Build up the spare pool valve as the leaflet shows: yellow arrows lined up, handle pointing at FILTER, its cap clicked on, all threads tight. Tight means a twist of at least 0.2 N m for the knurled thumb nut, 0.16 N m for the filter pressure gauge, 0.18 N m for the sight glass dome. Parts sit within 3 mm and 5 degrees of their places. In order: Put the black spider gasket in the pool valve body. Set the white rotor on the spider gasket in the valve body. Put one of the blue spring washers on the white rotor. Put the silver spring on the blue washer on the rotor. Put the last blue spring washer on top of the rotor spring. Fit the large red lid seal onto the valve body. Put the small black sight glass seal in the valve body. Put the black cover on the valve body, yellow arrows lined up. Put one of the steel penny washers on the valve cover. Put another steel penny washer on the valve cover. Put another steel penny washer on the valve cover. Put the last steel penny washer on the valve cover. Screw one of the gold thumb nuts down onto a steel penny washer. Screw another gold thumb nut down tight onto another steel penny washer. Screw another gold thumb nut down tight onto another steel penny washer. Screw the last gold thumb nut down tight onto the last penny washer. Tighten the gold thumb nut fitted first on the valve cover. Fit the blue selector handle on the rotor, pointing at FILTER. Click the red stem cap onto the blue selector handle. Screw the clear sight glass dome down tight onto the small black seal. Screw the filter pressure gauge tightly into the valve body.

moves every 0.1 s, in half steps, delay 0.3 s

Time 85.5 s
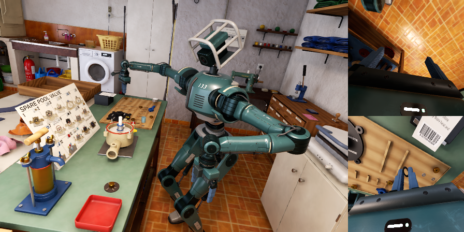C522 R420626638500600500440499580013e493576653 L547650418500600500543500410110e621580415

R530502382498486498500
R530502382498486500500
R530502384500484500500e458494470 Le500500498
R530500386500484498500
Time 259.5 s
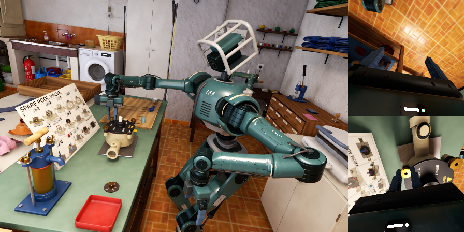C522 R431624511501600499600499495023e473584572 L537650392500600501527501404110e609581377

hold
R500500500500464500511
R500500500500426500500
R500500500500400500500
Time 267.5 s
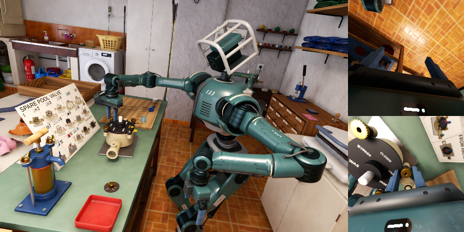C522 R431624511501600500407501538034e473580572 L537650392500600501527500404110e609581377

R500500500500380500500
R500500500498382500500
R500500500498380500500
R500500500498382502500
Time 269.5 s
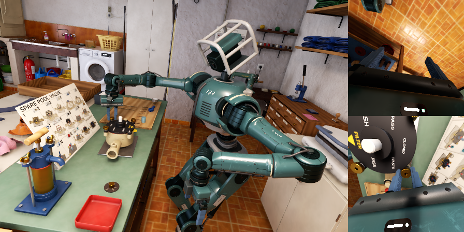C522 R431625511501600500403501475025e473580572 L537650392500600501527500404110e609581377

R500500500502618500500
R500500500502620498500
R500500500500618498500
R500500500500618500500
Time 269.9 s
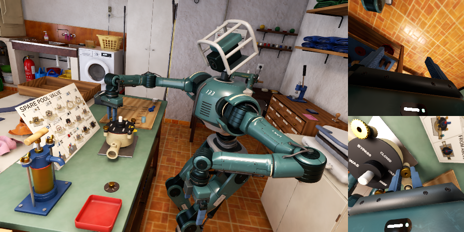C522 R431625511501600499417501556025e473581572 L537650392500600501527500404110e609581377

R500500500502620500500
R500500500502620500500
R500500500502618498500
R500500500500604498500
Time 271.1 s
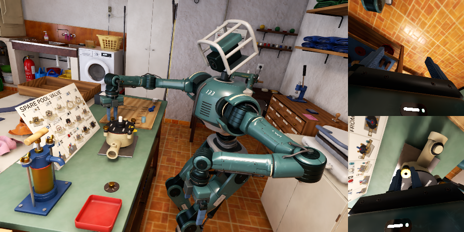C522 R431625511501600499580500560023e473583572 L537650392500600501527500404110e609581377

R500500500500562500500
R500500500500540500500
R500500500500518500500
hold
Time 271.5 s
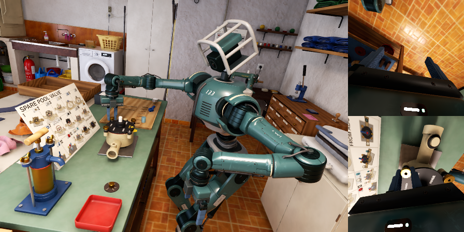C522 R431625511501600500593499536024e473584572 L537650392500600501527500404110e609581377

hold
R500500500500502500511
hold
hold
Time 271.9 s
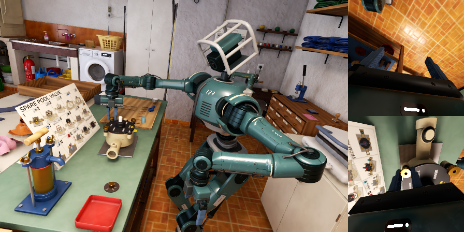C522 R431625511501600500598499519024e473584572 L537650392500600501527500404110e609581377

hold
hold
R500494500
R500486500
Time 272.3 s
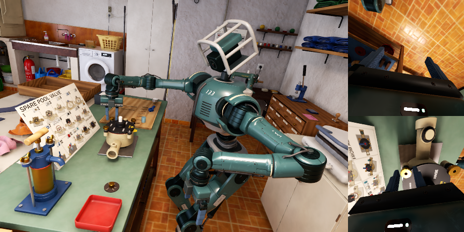C522 R431625511501600500598499518035e473584572 L537650392500600501527500404110e609581377

R500474500
R500466500
R500472502500496500500
R502484508500492500500
R505494522500476500500
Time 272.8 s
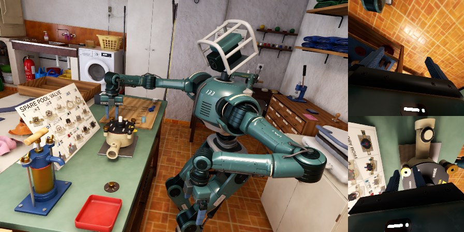C522 R431622511501600500598499518035e473583572 L537650392500600501527500404110e609581377

R510498536500458500500
R515502549500440500500
R517502559500428500500
R517500565500422500500
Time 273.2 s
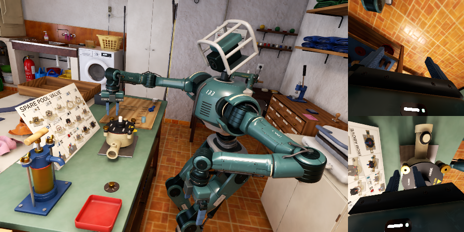C522 R432618513501600499596500526035e473581573 L537650392500600501527501404110e609581377

R518502569500418500500
R520510569500418500500
R520518569500418500500
R517526567500418500500
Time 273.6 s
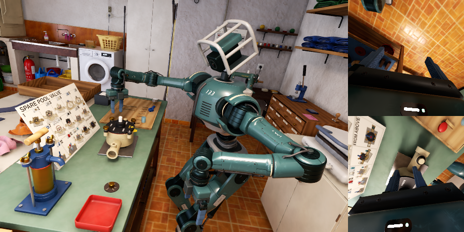C522 R435618525500600499572500569035e476581585 L537650392500600501527501404110e609581377

R517534567500418500500
R520538569500418500500
R520540569500416500500
R517540567500416500500
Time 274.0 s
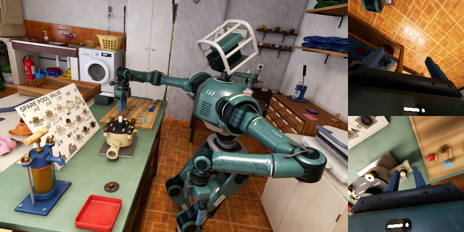C522 R439621539500600499521501598035e483583599 L537650392500600501527501404110e609581377

R517540567500418500500
R519540567500418500500
R519540567500418502500
R517540565500422502500
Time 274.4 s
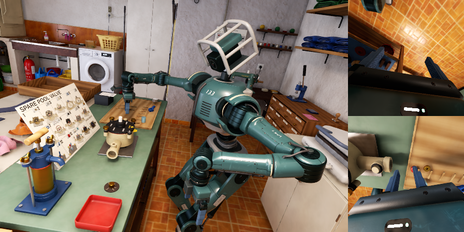C522 R443630553500600499462501593035e491585610 L537650392500600501527501404110e609581377

R517540559502430500500
R512534543502448500500
R507526528500464500500
R503516514500480500500
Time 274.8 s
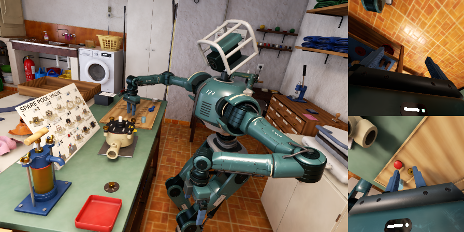C522 R448638567499600499417500556035e502585620 L537650392500600501527501404110e609581377

R502508506
hold
R500502500
hold
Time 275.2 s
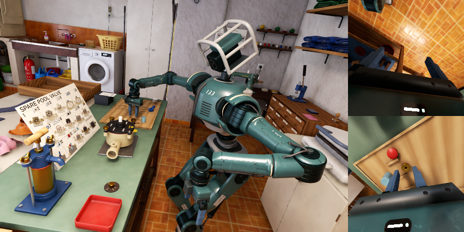C522 R449644574500600500405500530035e506585623 L537650392500600501527501404110e609581377

hold
R500508498
R500516498
R500528498498500500500e500500500
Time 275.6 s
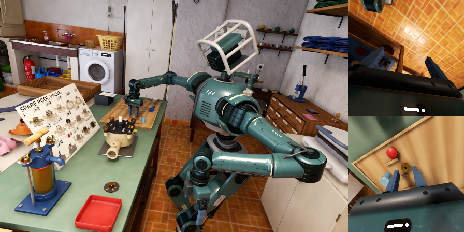C522 R449644574500600500405500530035e506585623 L537650392500600501527500404110e609581377

R500532498e498500498
R500526500
R500518500
R500508500
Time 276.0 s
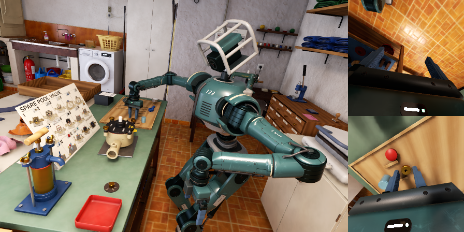C522 R449649574500600500405500530035e506586623 L537650392500600501527501404110e609581377

hold
hold
R500500500500500500478
hold
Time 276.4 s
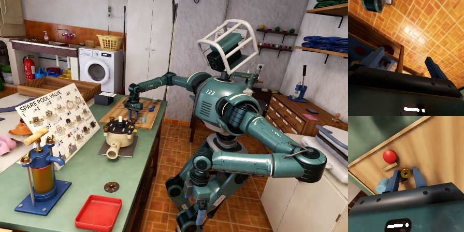C522 R449652574500600499405500530035e506586623 L537650392500600501527501404110e609581377

hold
hold
hold
hold
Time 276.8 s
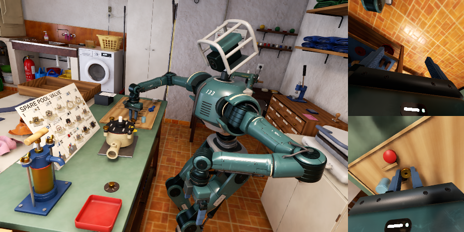C522 R449652574499600499405500530024e506586623 L537650392500600501527500404110e609581377

R500494500
R500488500
R500472500
R500454500
R500434500
R500422498500498500500
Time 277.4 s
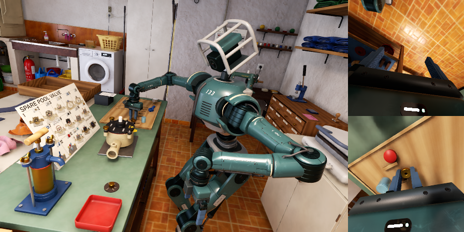C522 R449651574500600499405500530023e506586623 L537650392500600501527500404110e609581377

R501416488502488500500
R503418474502476500500
R505420450500456498500
R508426429500438498500
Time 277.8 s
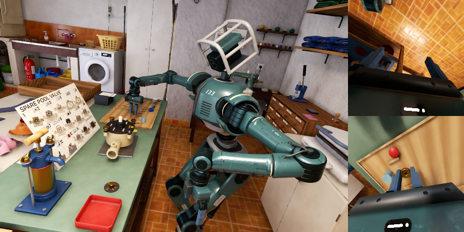C522 R450638574499600499404499529023e506583624 L537650392500600501527500404110e609581377

R512442415500426500500e450488459
R513460409500418500500
R513480409500418500500
R513492407500418500500
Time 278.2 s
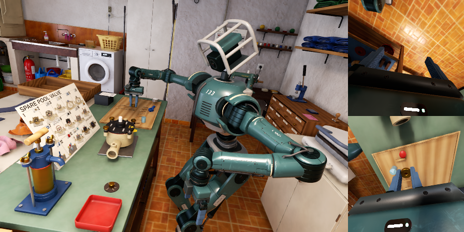C522 R451621564500600499400500500023e500581619 L537650392500600500527500404110e609581377

R513500407500418500500
R513502407500418500500
R513502407500416500500
R513502407500416500500e462480432
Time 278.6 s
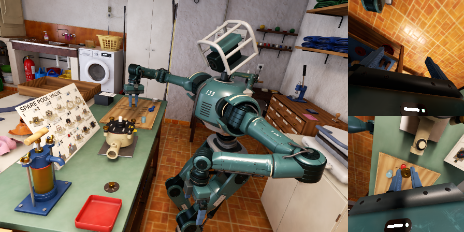C522 R454616543500600500422500438023e487580605 L537650392500600500527500404110e609581377

R513502407498418500500e466474430
R511502409498418500500
R513504409498418500500
R513502407500416500500
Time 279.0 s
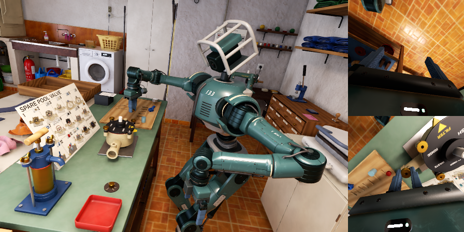C522 R456616525500600501464501407023e480579594 L537650392500600500527500404110e609581377

R513502409500418500500
R511502409500418500500
R512502413498422500500
R512502421498428500500
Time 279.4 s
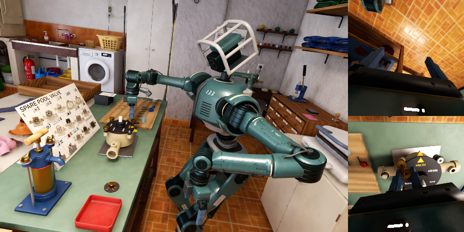C522 R458617506500600500524500403023e474578577 L537650392500600500527500404110e609581377

R509502439498446500500
R506502460500464500500
R501500480500482500500
R500500494500492500500
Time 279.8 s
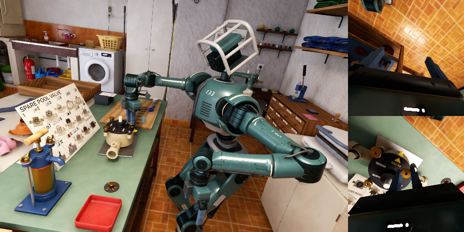C522 R460617488501600500572500431023e472577560 L537650392500600500527500404110e609581377

hold
hold
hold
R500502500
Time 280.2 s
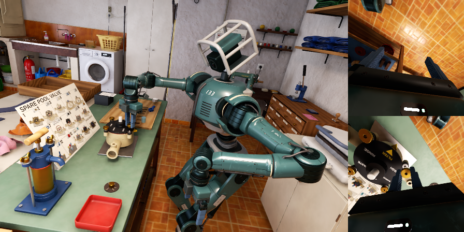C522 R461617482501600501583499444023e472577554 L537650392500600500527500404110e609581377

R500506500
R500510502500500502500
R498514502
R498514502
R500514500
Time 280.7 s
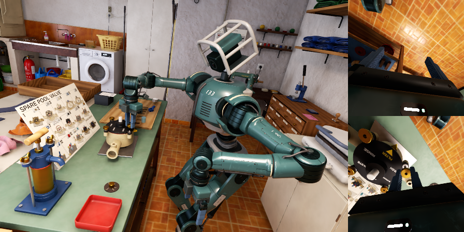C522 R461618482501600501583499444023e472577555 L537650392500600501527500404110e609581377

R500516500498500500500
R500516500
R500514502
R500508500
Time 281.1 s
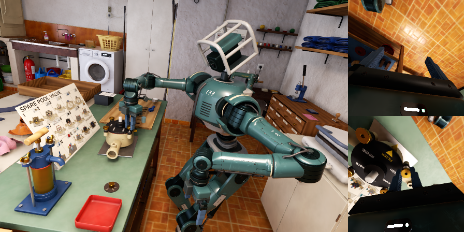C522 R461621482500600501583500444023e472578555 L537650392500600501527500404110e609581377

R500504500
hold
hold
R500504500500538500500
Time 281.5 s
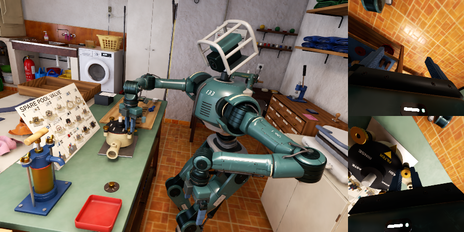C522 R461623482500600500583500444023e472580556 L537650392500600501527501404110e609581377

R500504500500576500500
R500504500500604500500
R500504500500616500500
R500504500500622500500
R500504500500624500500
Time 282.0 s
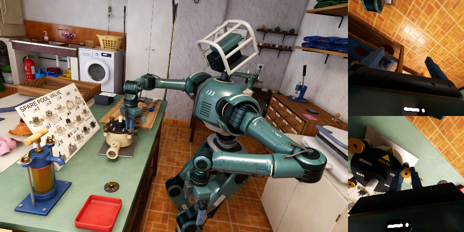C522 R461623482500600500566500425023e472580556 L537650392500600501527501404110e609581377

R500504502500622498500
R500504502500624498500
R500504502500624500500
R500504502502624500500
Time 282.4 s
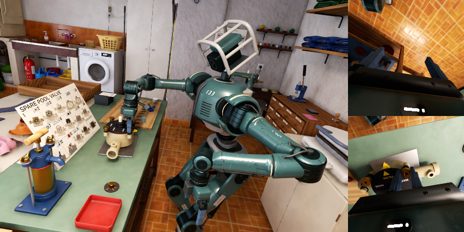C522 R461624482500600500487500401023e472581556 L537650392500600501527500404110e609581377

R500504502500624500500
R500504502500624500500
R500504502500624498500
R500504502500624498500
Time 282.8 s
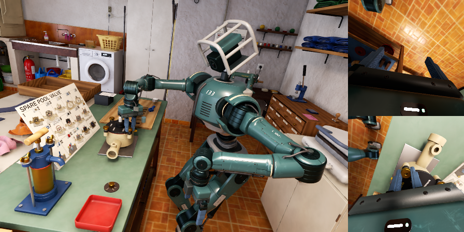C522 R461624482500600500415500447023e472581555 L537650392500600501527501404110e609581377

R500504502502624498500
R502504502502624498500
R502504502500624500500
R502504502500624500500
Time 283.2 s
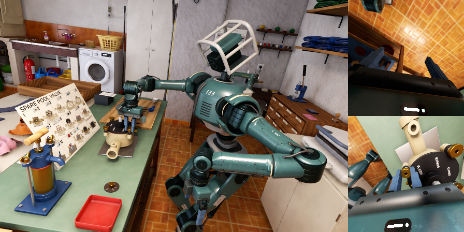C522 R461624482500600499405500532023e472582556 L537650392500600501527501404110e609581377

R502504502500624498500
R502504502500624498500e500494504
R502504502500624498500 Le500500500
R502506502500624498500e500496502
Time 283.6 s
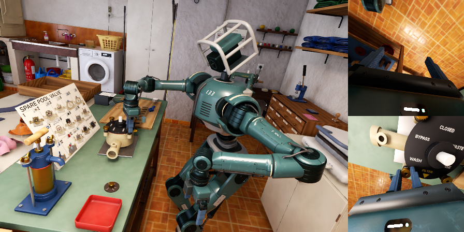C522 R460624482499600500465500594023e472583555 L537650392500600501527501404110e609581377

R502504500500624498500 Le502504500
R502504500500622498500
R502504500500608498500
R502504500500588498500
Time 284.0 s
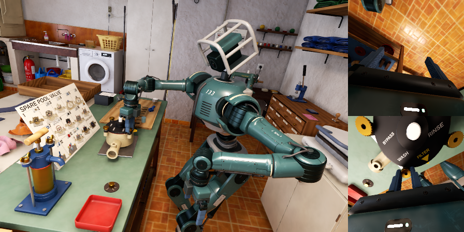C522 R460624482499600500551500586023e472583555 L537650392500600501527501404110e609580377

R502504500500552498500
R502504500500520498500
hold
hold
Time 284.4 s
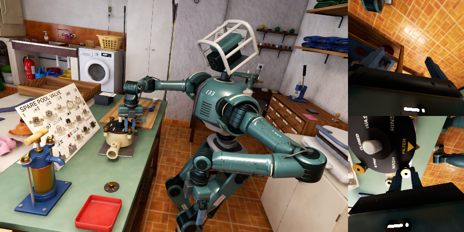C522 R461624482500600500597500526023e472584555 L537650392500600500527500404110e609581377

R502504500500464500511
R502504500500428500500
R500502500500400498500
R498498500500388498500
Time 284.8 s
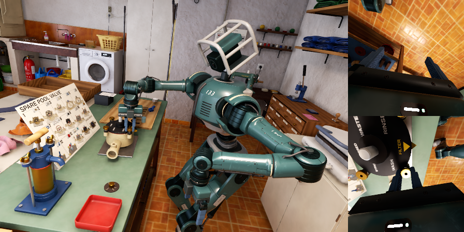C522 R461624482500600500598500517023e472584555 L537650392500600501527500404110e609581377

R500498500500382500500
R500500500500382500500
R500500500500382500500
R500500498500382500500
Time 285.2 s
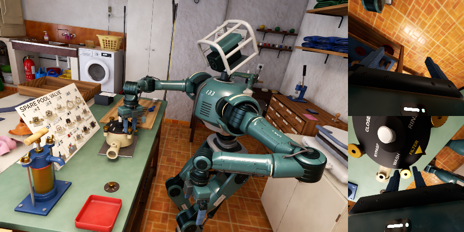C522 R461624482500600500568500573034e472583555 L537650392500600501527500404110e609581377

R500498498498382500500
R500498500498382500500
R500500502500382500500
R500500500500380500500
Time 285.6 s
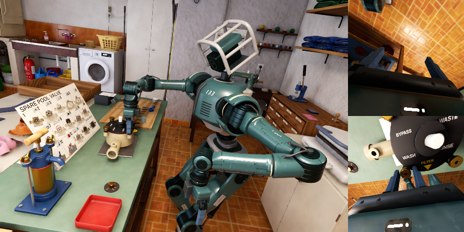C522 R461624482500600501490500599034e472582555 L537650392500600501527500404110e609581377

R500500500500382500500
R500500500500384500500
R500500500500382500500
R500500500498382500500
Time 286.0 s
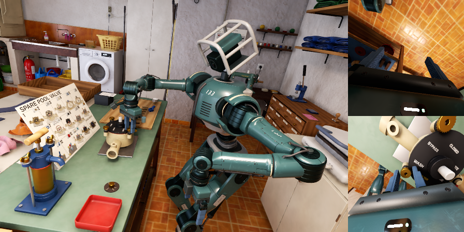C522 R461624482500600500418500557034e472581555 L537650392500600501527500404110e609581377

R500500500498382500500
R500500500500382500500
R500500500500384500500
R500500500500382500500
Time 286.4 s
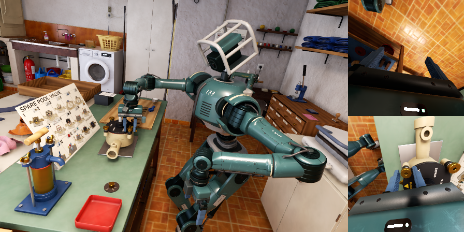C522 R461624482500600500403500475034e472580556 L537650392500600501527501404110e609581377

R500500500500382500500
R500500500500382500500
R500500500500382500500
R500500500500382500500
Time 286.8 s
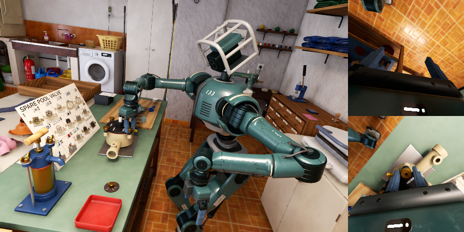C522 R461624482500600500455500411034e472579556 L537650392500600501527501404110e609581377

R500500500500380500500
R500500500500384500500
R500500500500396500500
R500500500500420500480
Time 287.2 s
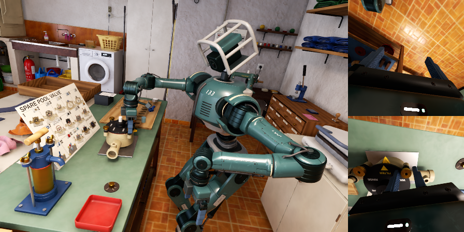C522 R461624482500600500537500407034e472579556 L537650392500600501527500404110e609581377

R500500500500484500500
R500500500500552500500
R500500500500594500500
R500500500500610500500
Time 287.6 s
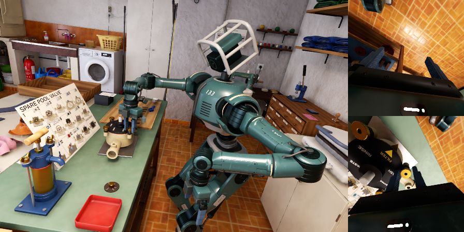C522 R461624482500600500590500456033e472578556 L537650392500600501527500404110e609581377

R500500500500618500500
R500500500500620500500
R500500500500618500500
R500500500500618500500
